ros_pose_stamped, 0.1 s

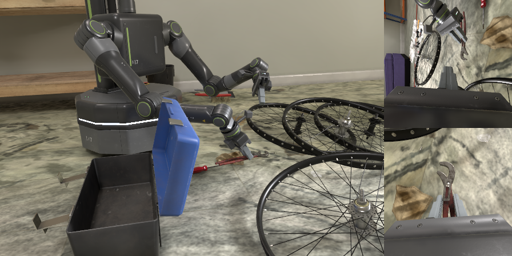R 651 7 74, 27 47 -84, 87 -50 0, 24. L 630 172 246, 41 -70 -59, -45 40 -80, 0. Camera 1094 -906 536, -58 75 -33, 80 60 -4
right_pose: {position: {x: 0.6505, y: 0.0072, z: 0.0735}, orientation: {x: -0.830, y: -0.481, z: -0.244, w: 0.143}}
right_gripper: {position: 0.0241}
left_pose: {position: {x: 0.6300, y: 0.1718, z: 0.2464}, orientation: {x: -0.315, y: 0.833, z: -0.448, w: 0.078}}
left_gripper: {position: 0.0000}

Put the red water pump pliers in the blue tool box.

right_pose: {position: {x: 0.6508, y: 0.0071, z: 0.0759}, orientation: {x: -0.830, y: -0.481, z: -0.244, w: 0.142}}
right_gripper: {position: 0.0003}
left_pose: {position: {x: 0.6298, y: 0.1718, z: 0.2464}, orientation: {x: -0.315, y: 0.834, z: -0.447, w: 0.079}}
